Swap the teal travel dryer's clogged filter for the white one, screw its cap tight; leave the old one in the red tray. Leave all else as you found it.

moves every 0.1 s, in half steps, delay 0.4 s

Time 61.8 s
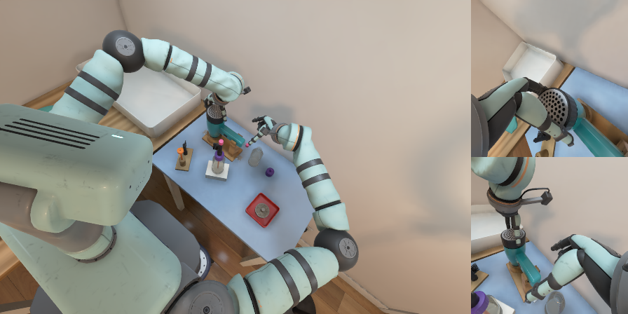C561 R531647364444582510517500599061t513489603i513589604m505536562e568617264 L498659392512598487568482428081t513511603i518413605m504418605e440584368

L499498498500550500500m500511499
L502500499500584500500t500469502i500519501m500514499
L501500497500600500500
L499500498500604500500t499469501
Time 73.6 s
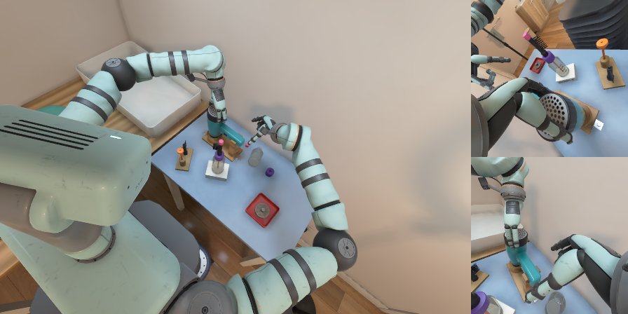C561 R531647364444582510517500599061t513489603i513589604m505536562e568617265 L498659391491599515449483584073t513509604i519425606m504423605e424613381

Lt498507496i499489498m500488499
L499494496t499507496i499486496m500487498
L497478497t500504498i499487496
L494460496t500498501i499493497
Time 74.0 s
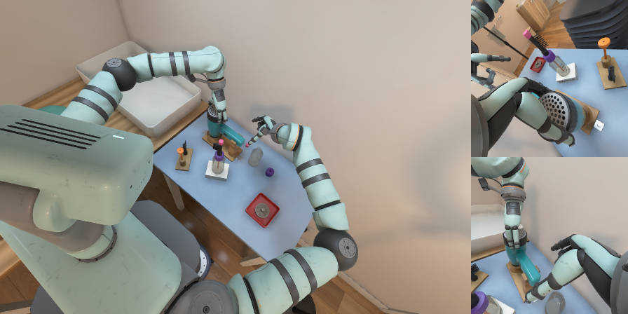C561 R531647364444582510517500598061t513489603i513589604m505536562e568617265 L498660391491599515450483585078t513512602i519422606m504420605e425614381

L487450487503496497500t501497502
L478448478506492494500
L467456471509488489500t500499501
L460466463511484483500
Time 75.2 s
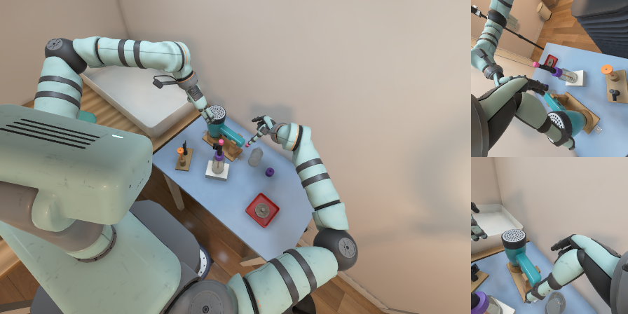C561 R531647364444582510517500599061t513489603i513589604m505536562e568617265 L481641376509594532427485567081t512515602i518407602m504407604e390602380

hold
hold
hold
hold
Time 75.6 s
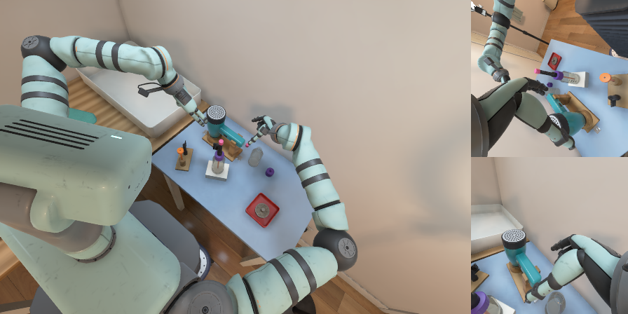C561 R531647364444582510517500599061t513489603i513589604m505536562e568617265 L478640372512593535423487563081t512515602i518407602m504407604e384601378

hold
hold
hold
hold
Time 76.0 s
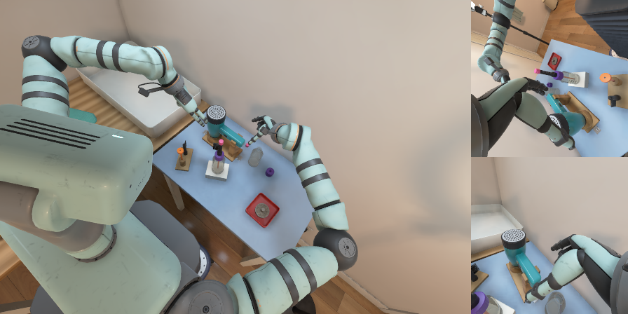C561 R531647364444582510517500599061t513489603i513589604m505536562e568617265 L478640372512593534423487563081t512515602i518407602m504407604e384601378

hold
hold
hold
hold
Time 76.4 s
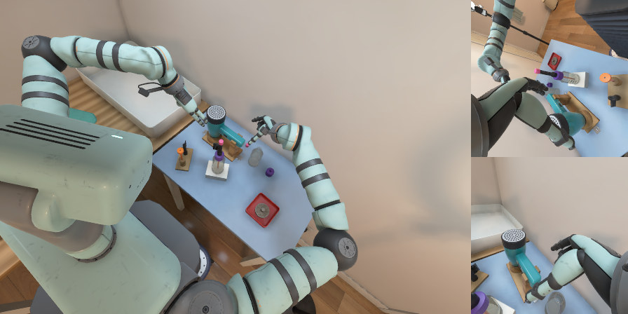C561 R531647364444582510517500599061t513489603i513589604m505536562e568617265 L478640372512593534423487563081t512515602i518407602m504407604e384601378

hold
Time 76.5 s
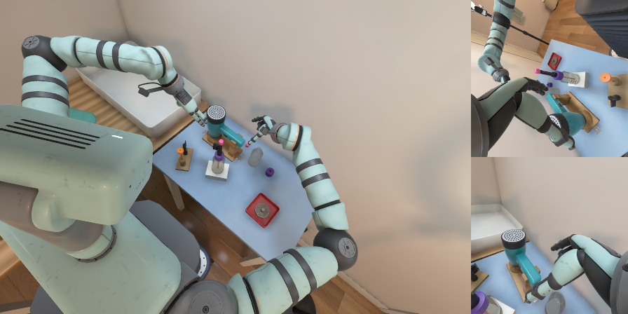C561 R531647364444582510517500599061t513489603i513589604m505536562e568617265 L478640372512593534423487563081t512515602i518407602m504407604e384601378

hold
hold
hold
hold
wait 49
done
